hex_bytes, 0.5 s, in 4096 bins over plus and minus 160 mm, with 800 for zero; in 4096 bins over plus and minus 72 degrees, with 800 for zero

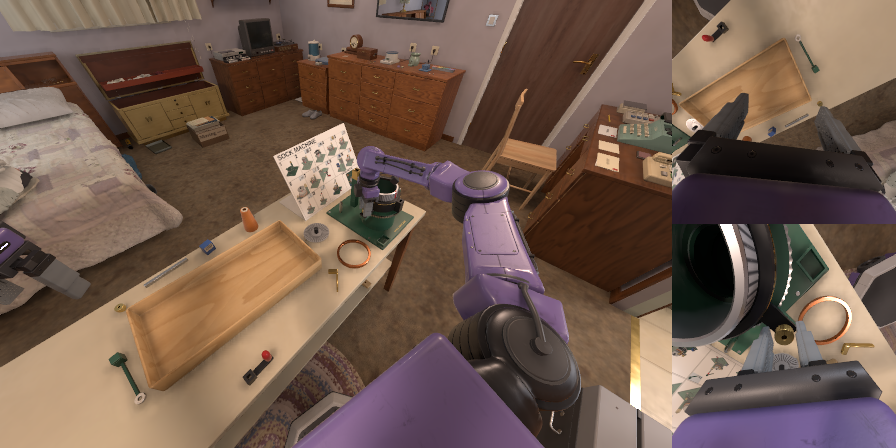R 110 580 619, 0 100 -1, 23 -1 -97, 34. L -470 335 167, 0 100 0, -100 0 -9, 94. Base. Head -32 47. Camera 1484, 0 73 68, 100 0 0

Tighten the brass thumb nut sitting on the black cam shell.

8008018008088081BCA42800800800800800800000800800800800800
